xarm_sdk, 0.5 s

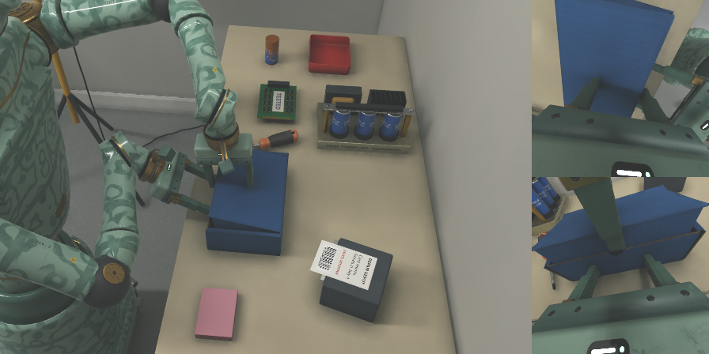R 483 39 45, 86 -1 -50, -1 -100 0, 80. L 535 35 97, 11 0 -99, -99 0 -11, 71. Base. Camera 645 -707 951, -3 66 -75, 100 8 3
right.set_servo_cartesian([483.3, 39.3, 45.0, -179.4, -59.7, -1.1])
right.set_gripper_position(617)
left.set_servo_cartesian([535.0, 34.5, 96.9, -173.8, 0.1, -89.8])
left.set_gripper_position(550)
base.move(0.0, 0.0, 0.0)

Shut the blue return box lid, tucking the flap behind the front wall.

right.set_servo_cartesian([486.2, 38.7, 45.0, -179.5, -59.9, -1.2])
left.set_servo_cartesian([531.7, 34.3, 78.5, -185.9, 0.1, -89.8])
left.set_gripper_position(543)
